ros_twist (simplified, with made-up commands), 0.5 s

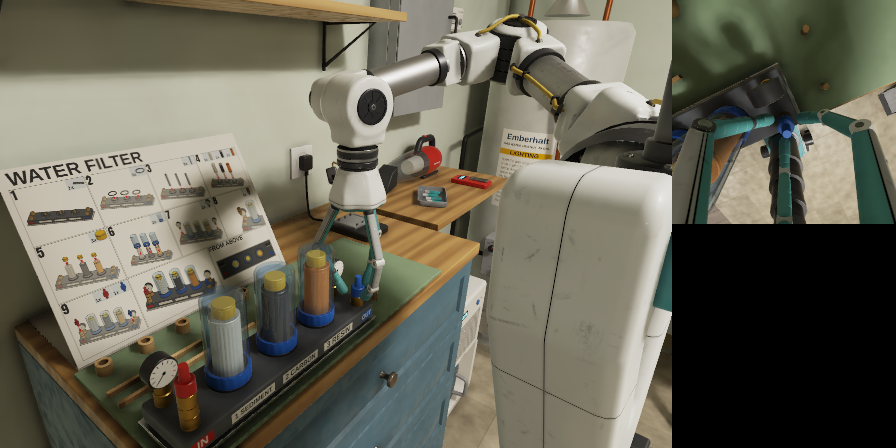R 367 -93 74, -2 -3 -100, -73 -68 4, 32, tips 0 -21 199, 21 13 200, -18 11 199. Base. Camera -37 363 433, 66 -65 -38, -70 -71 2

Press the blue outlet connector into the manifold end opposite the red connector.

twist: {linear: {x: 0.000, y: -0.001, z: 0.005}, angular: {x: 0.00, y: 0.00, z: 0.00}}
gripper: {position: 0.040}
thumb: {thumb_x: 0.000, thumb_y: 0.000, thumb_z: 0.000}
index: {index_x: -0.002, index_y: -0.003, index_z: 0.000}
middle: {middle_x: -0.002, middle_y: -0.001, middle_z: -0.001}
cmd_vel: {linear: {x: 0.000, y: 0.000}, angular: {z: 0.000}}
